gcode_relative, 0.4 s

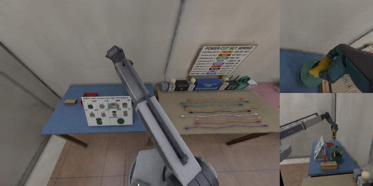R 614 473 419, 0 2 -100, 97 -26 0, 36, tips 15 18 122, 22 69 123, 6 69 124, -8 28 64, -17 31 56. Base. Camera 28 193 893, 62 17 -77, 27 -96 0

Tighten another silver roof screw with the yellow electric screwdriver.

G91 G1 X-5.5 Y1.5 Z0.0 A0.0 B0.0 C0.0 S20.6
